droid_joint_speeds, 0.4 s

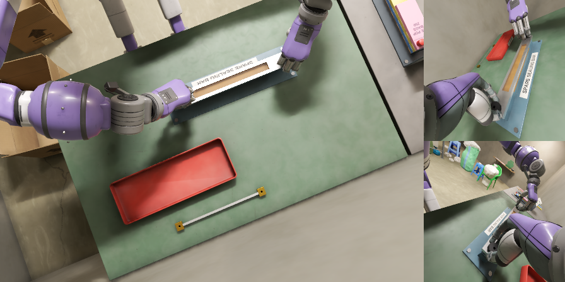R joints 129 37 -106 105 122 -50 -50, 439 -15 69, 0 0 -100, -24 97 0, 19, tips 15 29 124, 22 62 125, 4 63 126, -12 57 122. L joints 143 89 -118 120 95 -49 -13, 440 303 69, 0 0 -100, -76 65 0, 19, tips 15 -30 124, 22 -63 125, 4 -64 125, -12 -60 122. Torso joints 379. Base. Camera 649 -2 933, -8 4 -100, 38 92 1

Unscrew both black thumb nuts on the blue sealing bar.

[-0.27, -0.50, 0.28, -0.75, 0.24, -1.20, -1.55, 0.96, 0.003, 0.007, -0.002, 0.000, -0.004, -0.001, 0.000, 0.000, 0.000, 0.000, 0.000, 0.000, -0.14, -0.12, 0.04, 0.51, -1.53, -0.55, 2.76, 0.96, 0.000, 0.000, 0.000, 0.000, 0.000, 0.000, 0.000, 0.000, 0.000, 0.000, 0.000, 0.000, 0.011, 0.000, 0.000, 0.000]
